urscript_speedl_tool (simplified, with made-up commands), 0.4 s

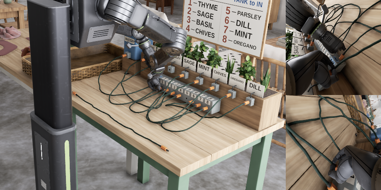R 103 801 1920, 40 92 1, -60 26 75, 0, tips 14 32 90, 16 47 92, 6 38 52, -8 37 46, -19 35 43. L 68 712 2021, 9 91 40, -63 -26 74, 0, tips 15 -32 90, 16 -46 91, 5 -38 52, -9 -36 47, -18 -35 43. Base. Camera 826, 2 39 92, 100 -4 0

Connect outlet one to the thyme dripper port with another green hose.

right: speedl(in_tool([-0.009, 0.002, -0.003, 0.00, 0.00, 0.00]), a=5)
right: rq_move(255)
right: set_thumb([0.002, 0.004, -0.004])
right: set_index([0.002, -0.003, -0.004])
right: set_middle([0.000, 0.000, 0.000])
right: set_ring([0.000, 0.000, 0.000])
right: set_little([0.000, 0.000, 0.000])
left: speedl(in_tool([-0.011, 0.000, -0.001, 0.00, 0.00, 0.00]), a=5)
left: rq_move(255)
left: set_thumb([0.001, -0.004, -0.002])
left: set_index([0.001, 0.004, -0.002])
left: set_middle([0.000, 0.000, 0.000])
left: set_ring([0.000, 0.000, 0.000])
left: set_little([0.000, 0.000, 0.000])
set_base([0.000, 0.000, 0.000])
